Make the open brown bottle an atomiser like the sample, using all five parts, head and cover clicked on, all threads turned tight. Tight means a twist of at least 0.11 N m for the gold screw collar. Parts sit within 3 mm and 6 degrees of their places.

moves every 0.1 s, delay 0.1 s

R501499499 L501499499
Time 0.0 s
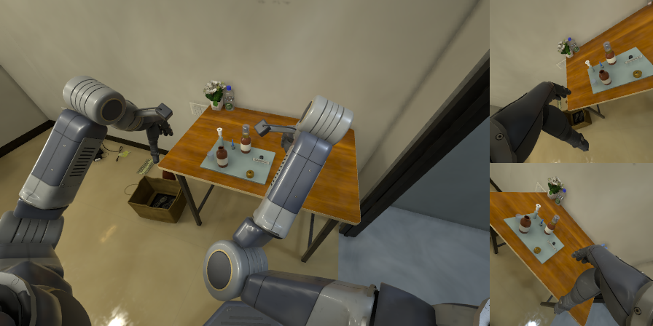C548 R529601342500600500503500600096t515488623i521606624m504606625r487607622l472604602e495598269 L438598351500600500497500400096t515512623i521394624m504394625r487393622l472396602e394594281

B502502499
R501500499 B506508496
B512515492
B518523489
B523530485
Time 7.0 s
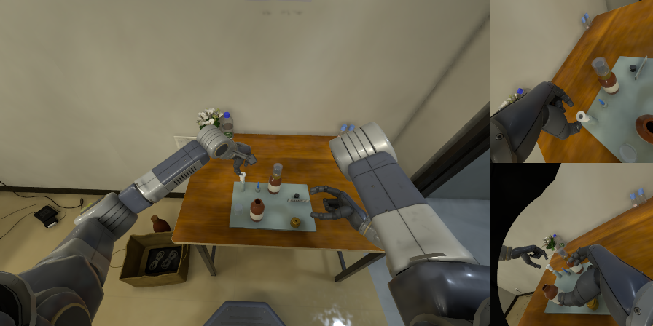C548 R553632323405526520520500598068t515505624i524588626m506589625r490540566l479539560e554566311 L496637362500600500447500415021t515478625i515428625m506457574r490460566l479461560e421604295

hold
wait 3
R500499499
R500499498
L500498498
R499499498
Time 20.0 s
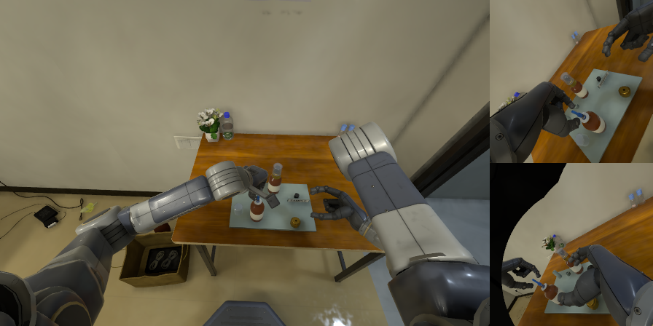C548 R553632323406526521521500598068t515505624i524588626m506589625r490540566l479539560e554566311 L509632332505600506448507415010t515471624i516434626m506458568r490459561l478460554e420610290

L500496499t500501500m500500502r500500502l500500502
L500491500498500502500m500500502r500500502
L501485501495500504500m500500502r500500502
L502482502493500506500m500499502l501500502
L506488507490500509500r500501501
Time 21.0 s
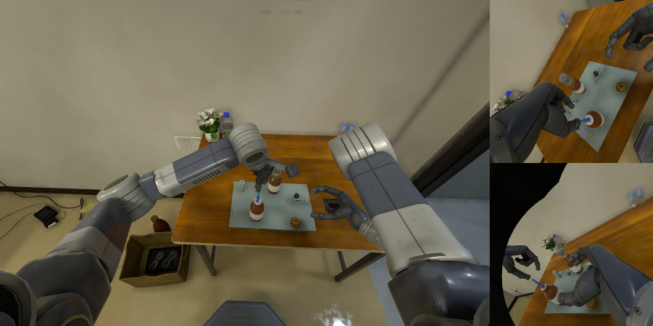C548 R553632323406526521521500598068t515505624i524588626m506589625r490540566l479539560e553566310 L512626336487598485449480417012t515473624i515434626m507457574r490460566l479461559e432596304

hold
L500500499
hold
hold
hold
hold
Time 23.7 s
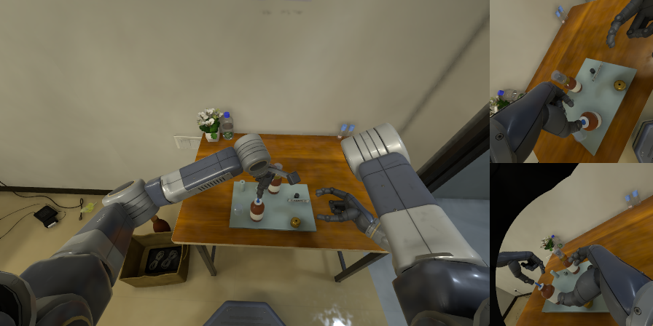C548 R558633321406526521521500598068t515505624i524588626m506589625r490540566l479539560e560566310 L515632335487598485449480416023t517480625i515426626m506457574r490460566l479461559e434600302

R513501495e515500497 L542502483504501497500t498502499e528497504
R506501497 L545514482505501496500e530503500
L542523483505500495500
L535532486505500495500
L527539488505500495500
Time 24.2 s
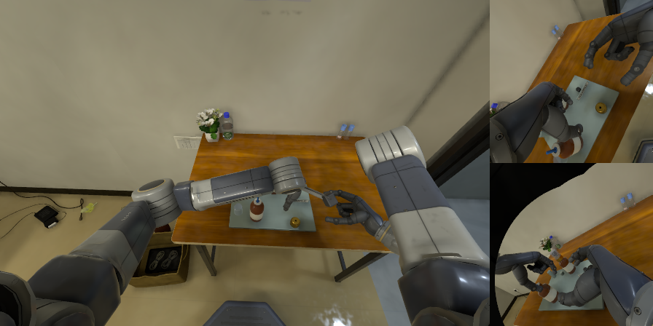C548 R563634320406526521521500598068t515505624i524588626m506589625r490540566l479539560e566567309 L537639327493600493447490416030t515484624i515423626m506457574r490460566l479461559e448600304

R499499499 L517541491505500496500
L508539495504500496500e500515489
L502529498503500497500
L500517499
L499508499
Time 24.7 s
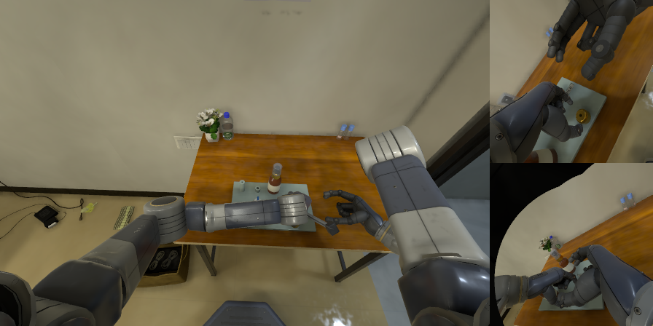C548 R563634320406526521521500598068t515505624i524588626m506589625r490540566l479539560e566567309 L545658324499600500447499415030t515484624i515423626m506457574r490460566l479461559e451609298

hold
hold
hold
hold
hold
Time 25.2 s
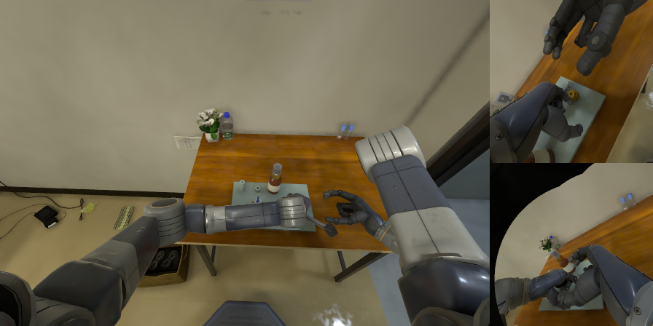C548 R563634320406526521521500598068t515505624i524588626m506589625r490540566l479539560e566567309 L545660324499600500447500415030t515484624i515423626m506457574r490460566l479461559e451610297

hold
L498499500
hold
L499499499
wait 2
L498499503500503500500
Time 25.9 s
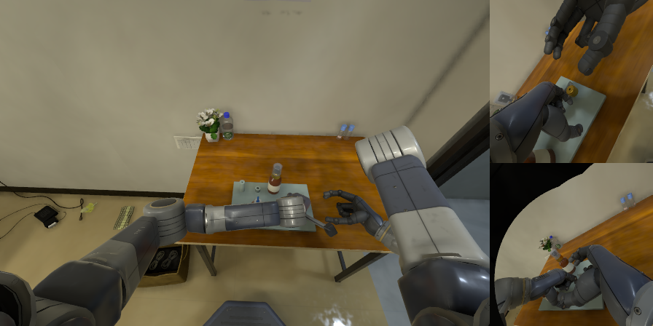C548 R563634320406526521521500598068t515505624i524588626m506589625r490540566l479539560e566567309 L544660324499600500447500415030t515484624i515423626m506457574r490460566l479461559e451610297

L497499508500508500500
L496500515500515499500
L497500520500521499500
L501499522500526500500
L505499521500529500500
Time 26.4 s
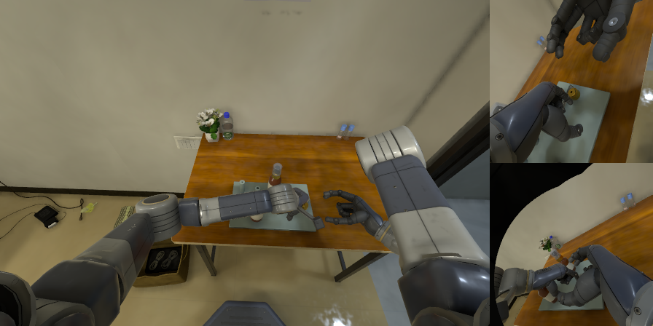C548 R563634320406526521521500598068t515505624i524588626m506589625r490540566l479539560e566567309 L544660331500600500430500429030t515484624i515423626m506457574r490460566l479461559e447607299

L511499519500530500500
L516498515501530499500
L520498511501528499500
L520499506500524499500
L516499502500517499500
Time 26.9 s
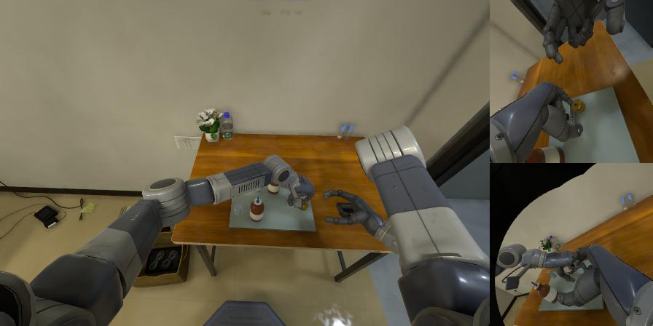C548 R563634320406526521521500598068t515505624i524588626m506589625r490540566l479539560e566567309 L551660341499600500403499476030t515484624i515423626m506457574r490460566l479461559e455599304

L510499500501511499500
L504499499
L500499498500502500500
hold
L499499499
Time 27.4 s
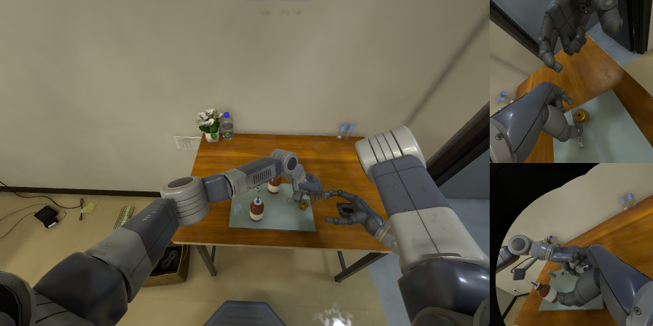C548 R563634320406526521521500598068t515505624i524588626m506589625r490540566l479539560e566567309 L556659342500600500400500495030t515484624i515423626m506457574r490460566l479461559e465597303

hold
L499502500
L499507500500499500500
L498512499
L498515498
L499514498
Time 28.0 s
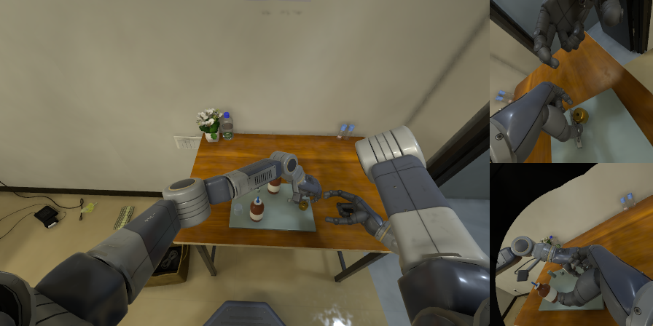C548 R563634320406526521521500598068t515505624i524588626m506589625r490540566l479539560e566567309 L556663342500600500400500494030t515484624i515423626m506457574r490460566l479461559e466598302

L500509499t500495500i500505500
L499505499t500494500
L499503499i500506500
Lt500496500i500506500e501497501
Lt500496500i500506500
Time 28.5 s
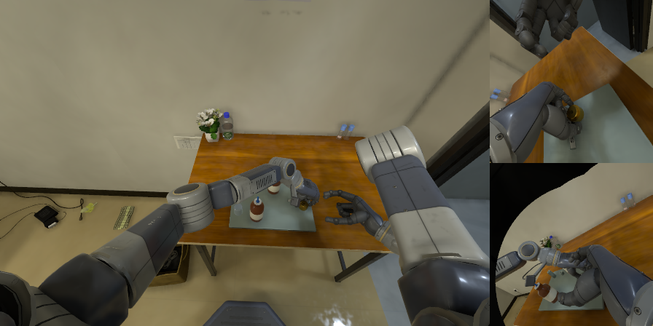C548 R563634320406526521521500598068t515505624i524588626m506589625r490540566l479539560e566567309 L556668342500600500400500494022t515479624i515428626m506457574r490460566l479461559e468600300

Lt500496500i500506500
Lt500497499i500505499
Lt500490498i501511497m500500498r500500498l500500498
Lt501484496i502516495m500500497r500500497
L499498499t501479495i503519494m500500497r500500497l501500497
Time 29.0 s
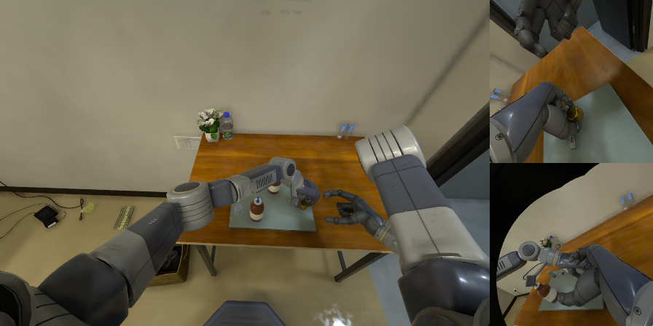C548 R563633320406526521521500598068t515505624i524588626m506589625r490540566l479539560e566567309 L556668342500600500400500494018t515478624i515432626m507456573r490460565l479461559e468599301

L499493498t502477494i504520493m500500497r500500497
L499485498t502476493i504522493m500500497r500500497l501499498
L497473499t502483496i502516496m500500497r500500497l500500498
L496462499t501489498i500510498m500500497r500500497l500500498
L493454497m500500497l500500498
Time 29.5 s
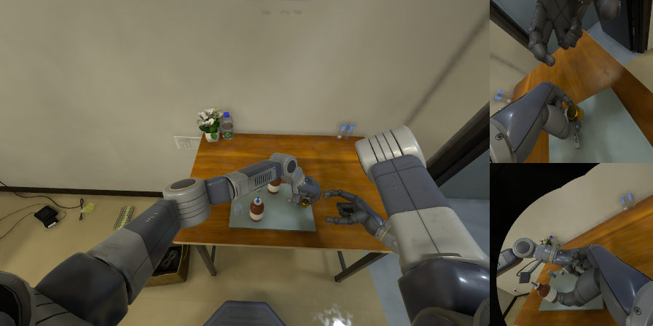C548 R563633320406526521521500598068t515505624i524588626m506589625r490540566l479539560e566567309 L556661342500600500400500494017t515476624i516433626m507456568r490460561l479460555e465597303

R498500499i500501500 L488450496500501500500i501511497m500500497r500499497l500499498e480482513
R493502500t500506500i500498500m500497500r500500499l500500499 L480452495t501488498i501513497m500500497l500499498e475482512
R486504502t500501500i500499500m500499500r500501500l500500499 L473457493500501500500t502486497i502515496m500499498e470486509
R475509505t500508500i500497500m500496500r500500499 L464466491t502483496i503517495r499499499l500499499
R464515507t500498500i500500499m501500500r500500501l500500501e471510503 L456476489499501500500t502480495i503519494m500499499
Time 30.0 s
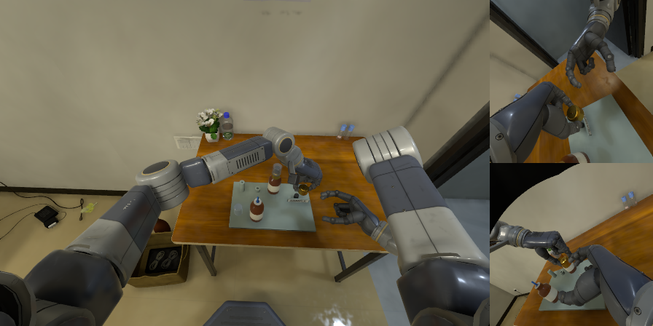C548 R560635321406526521521500598064t515508624i524587626m506587625r490540566l479539559e564567309 L548636340500600501400501496017t515477624i515433626m507456564r490459557l479459552e451589309

R457519507i500501500m500501500e448522501 L450488488t502478494i503520493r500498499
R454521506499502500500e429531494 L449497488499501501500t502476493i504522492
R456521504499506500500e420536482 L453501489
R460521501500508500500e417540467 L457502489500501500500i503522493
R462520501501508499500e418538452 L464504491500498500500
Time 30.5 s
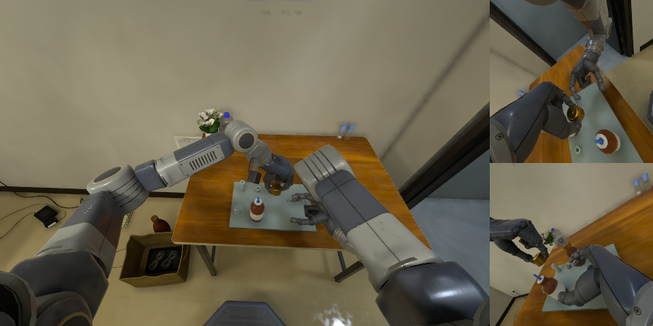C548 R538646325406526524525501597066t515507624i524588626m506587625r490540567l479539560e534581306 L522630334500600501400500497017t515476624i516434625m507455563r490457556l478458551e427592305

R464518503501509499500e425534438 L476506493499491500500
R466516505500509500500e437528430 L485506495499486500500t502480495i503519494
R467512508500507501500e457515443 L492504497500478501500t501487497i502513496
R469509511t500504500i500497500m500496500e475503465 L498501499500470501500t501490498i502510498
R477507509t500505500i500496500m500495500e487498483 L501500500500468500500t501488497i502512497
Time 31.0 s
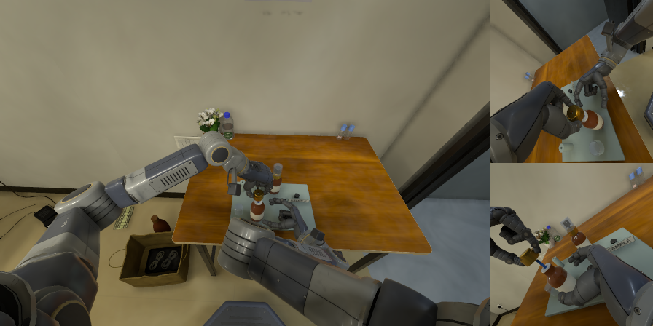C548 R519655328411526536538500593066t515507624i524588626m506588625r490540567l479539560e498597275 L510632332500600500403500475017t515476624i515433625m507455563r490457556l478458551e414596298

R485505506i500496500m500495500e494497493 L502500500500467500500t501486497i502514496
R493502503t500504500i500496500m500495500e498498498 L501500499500467500500t501484496i502517495
Rt500504500i500496500m500495500 L501499498500467500500t501481495i503519494
Rt500504500i500495500m500495500 L501499498500467500500t502479494i504521493
Rt500504500i500495500m500495500 L501499499500466500500t502477493i504523492
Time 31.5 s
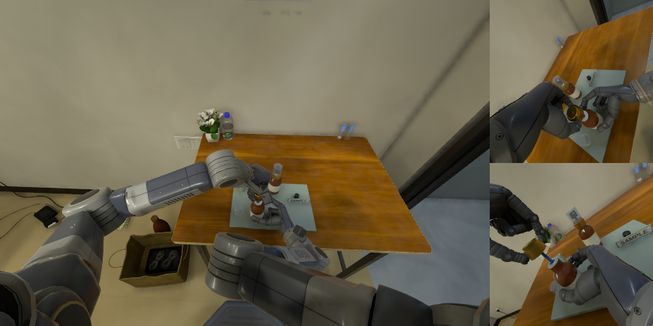C548 R511658331411526537539500592053t515513624i524582626m506580625r490540567l479539560e494596270 L510633331500600500437500423017t515476624i515433625m507455563r490457556l478458551e418600297

Rt500504500i500495500m500495500 L501500500500465500500
Rt500504500i500494500m501500500 L501500500500464500500e532504509
Rt499500500i500499500m500499500 L500500499500460501500
Rt500509499i499496499m500495499r500500498l500500499 L500499499500456501500
Rt501518497i499492498m500491497r500500497l501500497 L501499499500461500500e540500504
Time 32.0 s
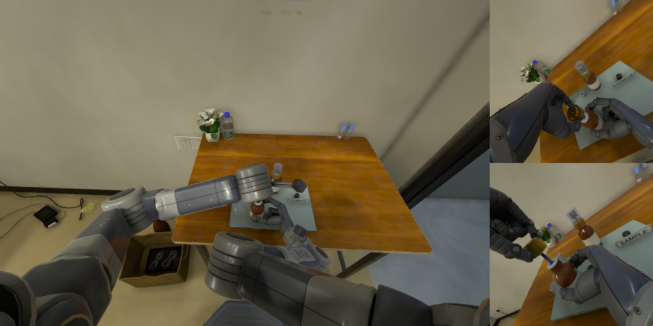C548 R511657331411526537539500592046t515515625i524576626m506577626r490540567l479539560e494596270 L510632332500600500502500400017t516476624i515433625m507455563r490457556l478458551e435604301

Rt502524495i499488498m500488497r500500497 L502500498500469500500e527486510
Ri499489498r500500497l501501497 L501500498500472500500t501481495i503519494e518457524
Rt502524495i499488498m499488497r500500497 L500500499500468501500t501483496i503517495e518436530
Rr500500497l500500498 L499500500499460500500t501481495i503519494e526434523
Rr500500497l500500498 L500498500500460500500t501478494i503522493e527451511
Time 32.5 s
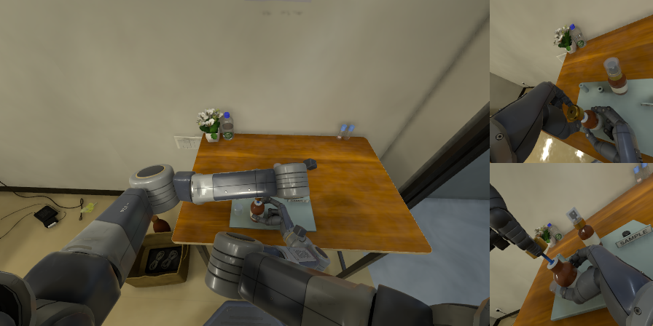C548 R511658331411526537539500592043t515517624i524575625m506575625r490540562l479540556e494596270 L510633331500600500562501422017t515476624i515433625m507455563r490457556l478458551e450588310

L500497500500467500500t501477493e523467504
Rr500501497l500501498 L500499499500476499500t502477493e515480501
L500500499500483499500i504523492e510488500
Rr500501498l500501498 L500500498499490500500t502481495i503520494
Lt501488498i502513497
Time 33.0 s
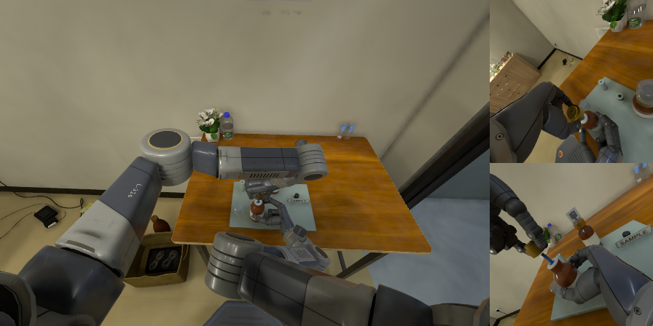C548 R511657331411526537539500592043t515517624i524575625m506575625r490541558l478541553e494596270 L510632331500600501595500468017t515476624i515433625m507455563r490457556l478458551e461571313

Lt501490498i502511497
Rr499501499l500501499 L500500499500500500500
hold
hold
Rt501524495r500501499
hold
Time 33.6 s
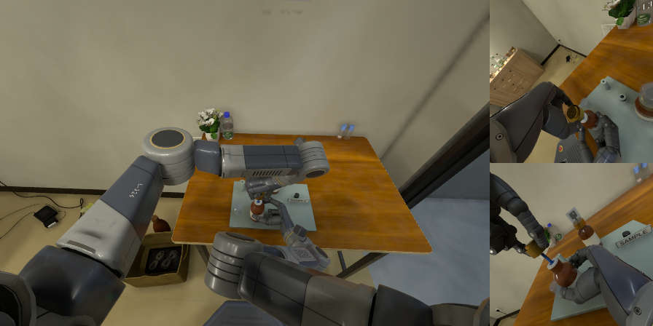C548 R511657331411526537539500592043t515517624i524575625m506575625r490543556l478542551e494596270 L510632331500600500596500471018t515477624i515433625m507455563r490457556l478458551e462570312

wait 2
L500505498e502497500
L499510497e502497500
L499512497e502499500
L500513498e501503499
L500512499e503503499
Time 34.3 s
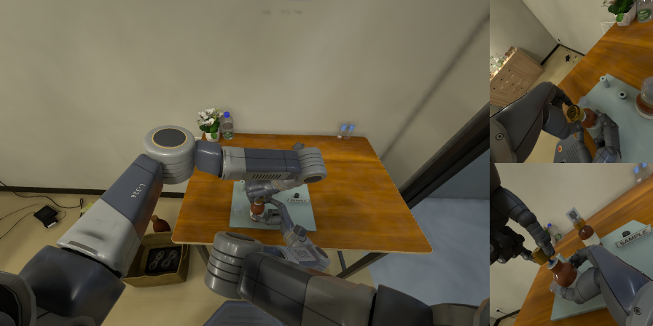C548 R511657331411526537539500592043t515517624i524575625m506575625r490543556l478542551e494595270 L509637331500600500596500471018t515477624i515433625m507455563r490457556l478458551e462569312

L500512500
L499510500
L500507499
L500503499
hold
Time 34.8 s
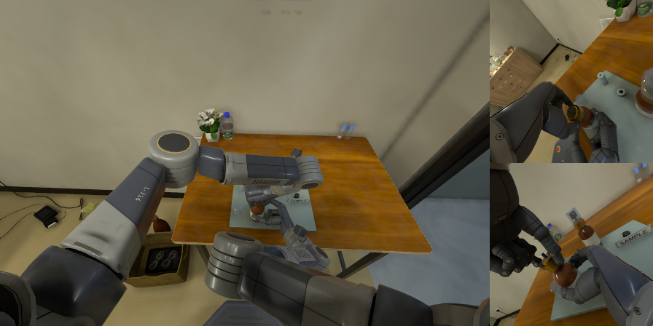C548 R511657331411526537539500592043t515517624i524575625m506575625r490543556l478542551e494596270 L510643331500600500596500471018t515477624i515433625m507455563r490457556l478458551e463572312

Lt501487497i502513497
Lt501489498i502511498
L500500499500502500500i501510498
L500500499500510500500t501490498
L500501500500521500500t501489498i502512497
L499501500501534500500t500491498i501510498e482489504
L499500500501545500500t500489498i502512497
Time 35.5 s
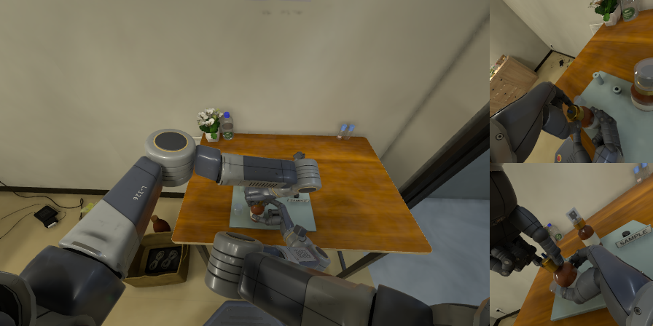C548 R511657331411526537539500592043t515517624i524575625m506575625r490543556l478542551e494596271 L509643331500600500590500456018t516476624i515432626m507455563r490457556l478458551e461571313

L500501500500549500500t501487497i502513497e469481505
L500501500500549500500t501486497i503515496
L500500500500549500500t501484496i502517495e461482501
L500500500500549500500t501482496i502518495e460478498
L501501500500548500500t501482495i503519494
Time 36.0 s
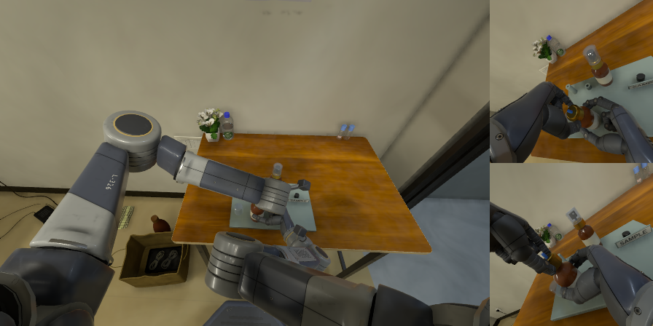C548 R511658331411526537539500592043t515517624i524575625m506575625r490543556l478542551e495596271 L510644332500600501511501401017t515476624i515433625m507455563r490457556l478458551e439560314

L501501499500548500500e462483492
L501501499499549500500
L501500499499546500500e479473491
L501500499500531499500
L501500499500515499500
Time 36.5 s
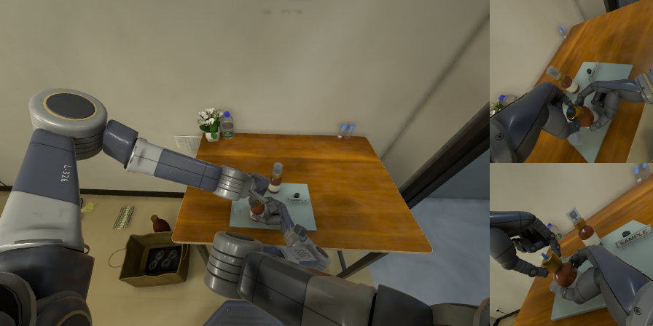C548 R511657331411526537539500592043t515517624i524575625m506575625r490543556l478542551e494596271 L510643332499600500434500425017t515476624i515433625m507455563r490457556l478458551e426549310

L501500499499508500500
L501500499500507500500
L501500499500507500500
L501500499500506500500t502484496i503517495
L501500499500506500500t502482496i503518495
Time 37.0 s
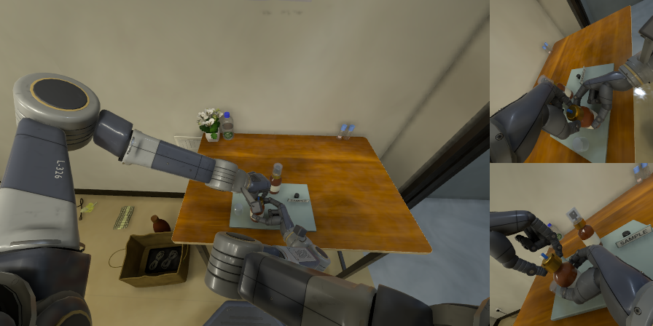C548 R511657331411526537539500592043t515517625i524575625m506575625r490543556l478542551e494596270 L510643332500600501419500442017t515476624i515433625m507455563r490457556l478458551e428543309

L500501498499507500500t502484496i503517495
L500501499500507500500t502486497i503515496
L501502497500508500500t502484496i503517495e525479498
L501501497500507500500t502482496i503518495
L502503500501506501500e510497500
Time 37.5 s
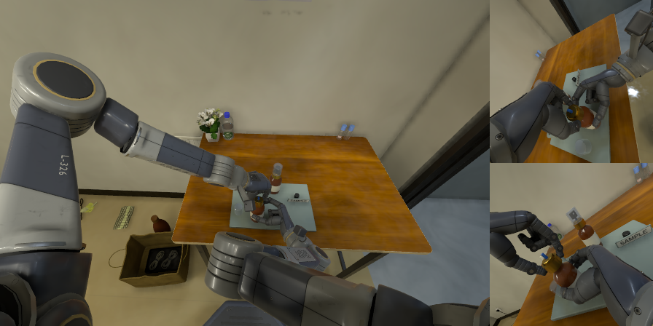C548 R511658331411526537539500592043t515517625i524575625m506575625r490543556l478542551e494596270 L510643332500600501411500454017t515476624i515432625m507455563r490457556l478458551e437534308

L501504500501506501500e472531505
L499501499499509500500e446555504
L498500499499515500500e453560500
L500500498500519500500e467555496
Re501501500 L501500498500520500500e479553495
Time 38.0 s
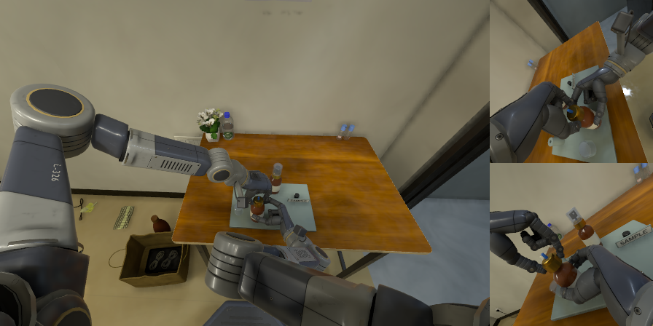C548 R511657331411526537539500592043t515517625i524575625m506575625r490543556l478542551e495596270 L510643332500600501405500469017t515476624i516433625m507455563r490457556l478458551e421551309

L501500498499520500500e489548495
L501500498499524500500t502483496i501516496e499550495
L501500498500533501500t503486497i501513497e510551496
L500501498501541501500t503484496i502515496
L501501498500547500500t502482495i503517495
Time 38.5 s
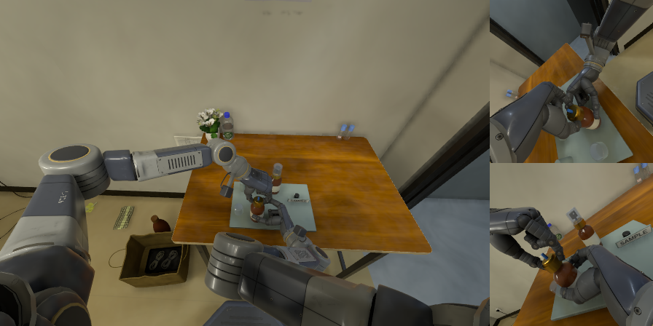C548 R511657331411526537539500592043t515517625i524575625m506575625r490543556l478542551e494596270 L511643332500600500401500515017t515476624i515433626m507455563r490457556l478458551e417578306

L501501498500549501500i503518495e546500514
L501501498500549501500t501482495
L500500498501550501500e556489511
L500501498501550501500e558484507
L500501498501547501500t501487497i501512497
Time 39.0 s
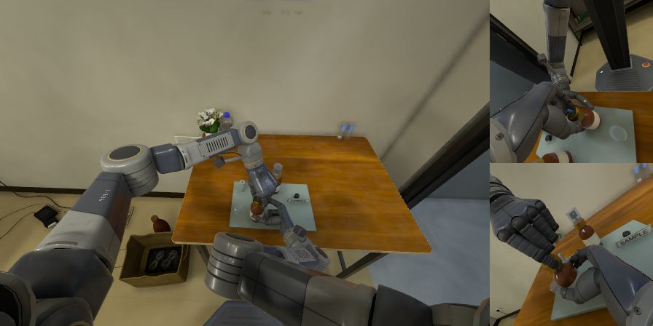C548 R511657331411526537539500592043t515517625i524575625m506575625r490543556l478542551e494596270 L511643331501600500453500588017t515476624i515433626m507455563r490457556l478458551e441580312

L500500499501538501500t500496499i500504499
L499500499501526501500t500501500i500499500
L499500500501513501500t500502500i501498500
L499500500501504501500t500502500i501496500
Lt500503500i500495500m500500501
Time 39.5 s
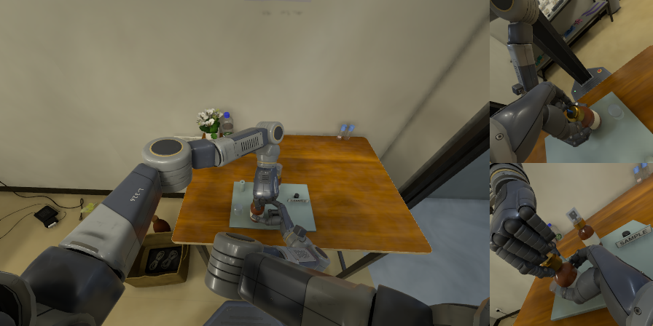C548 R511658331411526537539500592043t515517625i524575625m506575625r490543556l478542551e494596270 L510644331501600500511500599021t516479624i515432626m507455563r490457556l478458551e459576312

Lt500505500i500494500m500501505r500501502l500500503
Lt500502500m500502507r500502506l500501503
Li500498500m500501507r500501504l501502506
Lm500500506r500503504
L500499499500498500500r500502504l500500503
